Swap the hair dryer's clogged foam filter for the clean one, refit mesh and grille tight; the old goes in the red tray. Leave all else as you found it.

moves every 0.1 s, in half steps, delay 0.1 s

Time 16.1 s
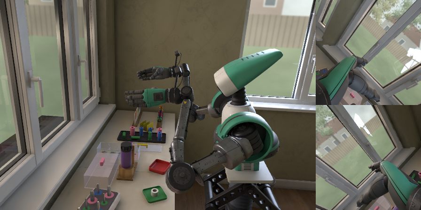C519 R482572576424526440437498578096t515488623i521606624m504606625r487607622l472604602e556637616 L479575507437518575577501564096t515512623i521394624m504394625r487393622l472396602e521628428

hold
R502492499e496498491 L503492500e501514522
R504476499e488490476 L504476499e506528557
R504458499e487478465 L504458499501500502500e515528580
R504448499501500502500e487468460 L503448500e522516590
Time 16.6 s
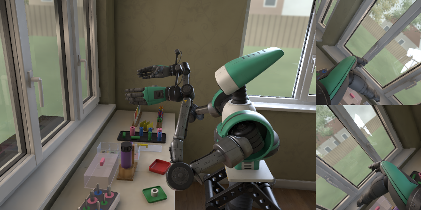C519 R483567576424526440437498578096t515488623i521606624m504606625r487607622l472604602e554635612 L479570507437518576577501564096t515512623i521394624m504394625r487393622l472396602e522632439

R503446500e487464460 L503448500e526506592
R498454501e490466461 L498456501e530502589
R494468499499500498500e495474462 L496466501e539502580
R494486499e500490461 L496484501e544510577
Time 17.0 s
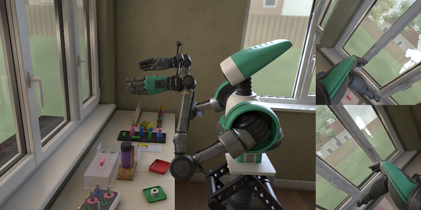C519 R483557576424526440437497578096t515488623i521606624m504606625r487607622l472604602e552627603 L479561507437518576577501564096t515512623i521394624m504394625r487393622l472396602e528633457

Re499502471 L497498500e533514557
Le514510527
L498500501500500500500
hold
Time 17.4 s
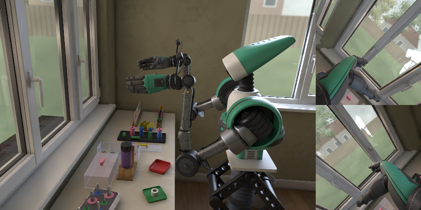C519 R482557576424526440437498578096t515488623i521606624m504606625r487607622l472604602e552628600 L479561507437518576577501564096t515512623i521394624m504394625r487393622l472396602e533635464

hold
B500496500
B501486500
B503473500
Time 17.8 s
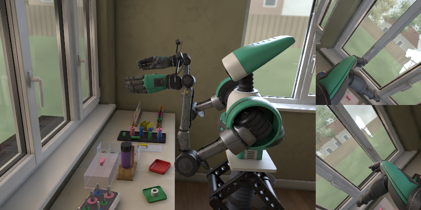C519 R483557577424526440437497578096t515488623i521606624m504606625r487607622l472604602e552628602 L479561507437518576577501564096t515512623i521394624m504394625r487393622l472396602e533635466

B504460500
L500498517 B505452500
B505449500
B505451501
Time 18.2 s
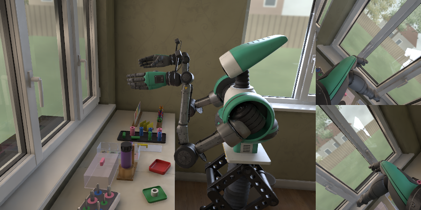C519 R483557598424525440438498578096t515488623i521606624m504606625r487607622l472604602e552628621 L479560529437518576577501564096t515512623i521394624m504394625r487393622l472396602e533635485

B504457501
B503467500
B502479500
hold
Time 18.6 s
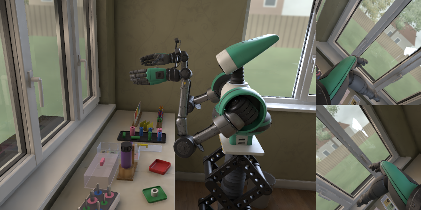C519 R484557613424525440437498578096t515488623i521606624m504606625r487607622l472604602e553628636 L480560544437518576577501564096t515512623i521394624m504394625r487393622l472396602e534635500

hold
hold
R500498493
hold
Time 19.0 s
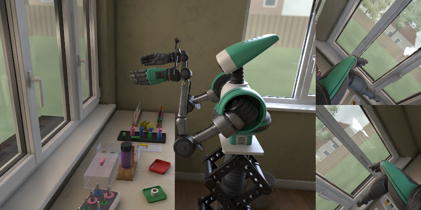C519 R483557611424526440437497578096t515488623i521606624m504606625r487607622l472604602e553628636 L480560541437518576577501564096t515512623i521394624m504394625r487393622l472396602e534635500

hold
hold
hold
hold
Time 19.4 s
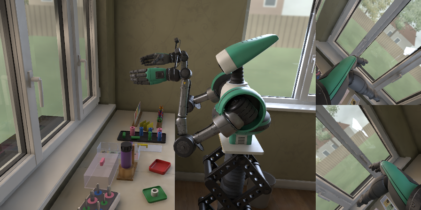C519 R483557612424526440437498578096t515488623i521606624m504606625r487607622l472604602e553628636 L480560543437518576577501564096t515512623i521394624m504394625r487393622l472396602e534635500

hold
hold
Lm500503500
Li498500500m500520498r500513502l500503502
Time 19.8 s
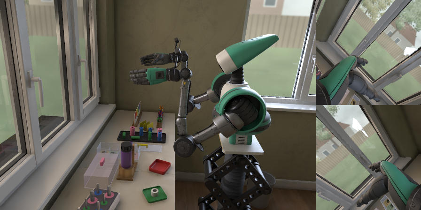C519 R483557612424526440437497578096t515488623i521606624m504606625r487607622l472604602e553628636 L480560543437518576577501564096t515512623i521394624m504394625r487393622l472396602e534635500

Li496500500m500547483r501546492l502524507
Li495500500m502556459r502561468l506556494
Lm502540454r502550450l507561465
Li498500500m502516467r501521456l504539454
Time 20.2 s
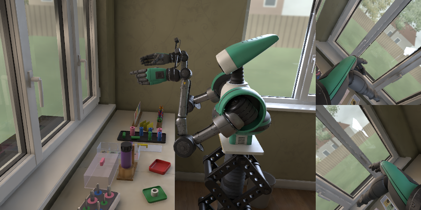C519 R483557612424526440437497578096t515488623i521606624m504606625r487607622l472604602e553628636 L480560542437518576577501564072t515512623i516396624m506455583r490459583l478459585e534635500

Lr501505475l502510464
Lm500501495l500500488
Lm500500498r501500496l501500498
Rm500497500 Lr500500498l501500498
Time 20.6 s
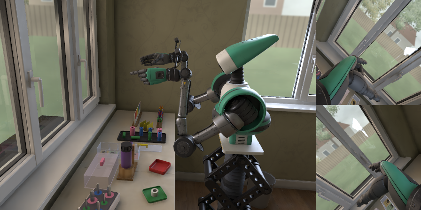C519 R483557612424526440437497578096t515488623i521606624m504606625r487607622l472604602e553628636 L480560542437518576577501564072t515512623i516395624m506456574r490460567l479462563e534635500

Ri498500500m500480498r500487501l500497502 Ll500499497
Ri496500500m500453483r500460494l502476507 Ll500499497
Ri495500500m502444459r502439468l506444494
Rm502460454r503448451l507439465
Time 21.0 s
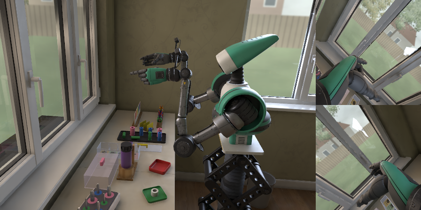C519 R483557612424526440437497578075t515488623i517605624m505551598r488553604l476562606e553628636 L480560543437518576577501564072t515512623i516395624m506456574r490460566l479461560e534635500

Ri498500500m502484467r502475452l504461454
Rr501495473l502490464
Rm500499495l500500488
Rt500501500i500499500l501501494 Lt500499500i500501500
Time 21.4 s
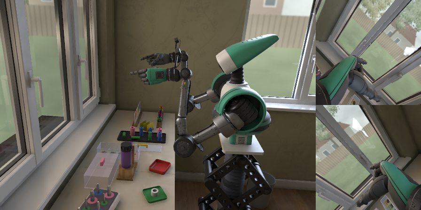C519 R483557612424526440437497578072t515488623i516605624m506544575r490540567l478539562e553628636 L480560542437518576577501564072t515512623i516395624m506456574r490460566l479461560e534635500

R500508500502500499500t500506501i500493501m500500499 L500502500498502501500t500494502i500506502
R499520498502500496500t500512501i500489501 L497508500497506502500t500489501i500511501e502506474
R496544498506502491500t500515501i500485501 L493516497493512507500t500489503i500511503r500500499e506512447
R495568496508504487500t500513500i500487500 L492524496488520511500t500499500i499500500e514518426
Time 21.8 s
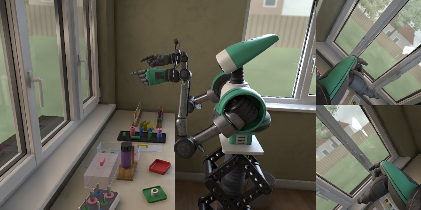C519 R483562612425529441438498578055t515499624i516594625m506544574r490540566l479539559e555630636 L479562543440519578580505560057t515503625i516405626m506456574r490460566l479461560e534636495

R492586496511504485500t499505500i499494500 L489530495483526514500t500498499i500501499e526524426
R492596496512504482500t500503500 L489532495482528515500t500491501i500510501m500500499l500500499e533526435
R492600496512502479500t500503500i500499500 L489534495483528517500t500502499i500498499m500501500l501500500e536526443
R493602497512504479500i500498500 L489534498484530516500t500500499i500499499m500500501r500500501
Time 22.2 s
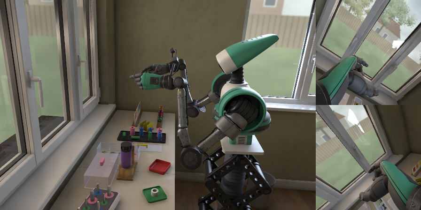C519 R482582611428543446439499579045t515506624i515587625m506544574r490540566l479539559e564638637 L477569542454524585588521542050t515498626i515409627m506456574r490460566l479461559e540641481

R490602497513504481500 L488534496483530514500t500489500i500510500m500500499r500500499l500500499
R491602494513504481500 L488534496482528515500t500502499i500498499m500500499r500500499l500500499
R491602494513504481500 L488534496483528517500t500502500i500497500m501500500r500499500l500500501
R492602496513504481500e539516507 L489534498483528517500i500493499m500500501r500500501l500500501
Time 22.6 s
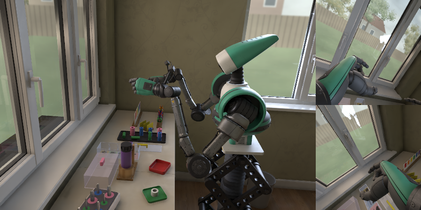C519 R480605610434558452442500581042t515508624i515585625m506544574r490540566l479539559e573645637 L475577542470531590592535519052t515499625i515407626m506457573r490460565l479461559e546643470

R490602497513504481500e535512507 L489534498483528517500
R490604497512504479500e528510502 L487532499482530515500
R490602497512504479500 L487534499483530514500
R489602495513504481500 L487532499484528516500
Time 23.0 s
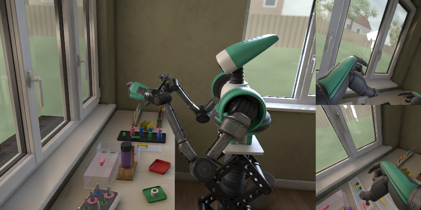C519 R478630610443572461444501583042t515508624i515585625m506544574r490540566l479539559e580647638 L473585542487542590587548491054t515500625i515406625m506456574r490460566l478461560e547640461

R491604494513504481500 L489534498483528517500
R492602496513504481500 L488532501480528517500
R492596496513504481500e505504494 L488532501482530515500
R492590496512504482500e501504494 L488532501482530515500
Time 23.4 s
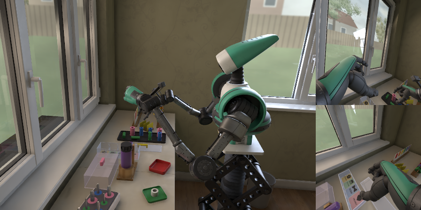C519 R477651609453583470446500584042t515508624i515585625m506544574r490540566l479539559e582649636 L471593542500553585577555466054t515500625i515406625m506456574r490460566l478461560e545636459

R493568497508502487500 L490534502483528517500
R496546498506502491500 L490534502483528517500
R499522498 L491532501480530517500
L491532501480530517500
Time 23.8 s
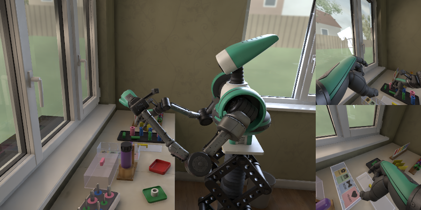C519 R476661609457587474448500585042t515508624i515585625m506544574r490540566l479539559e582650634 L469600542510564576560557444054t515500625i515406625m506456574r490460566l478461560e540633462

L490532502482528515500
R500498500 L490532502482528515500
L490534502480528517500
L492532503483528517500
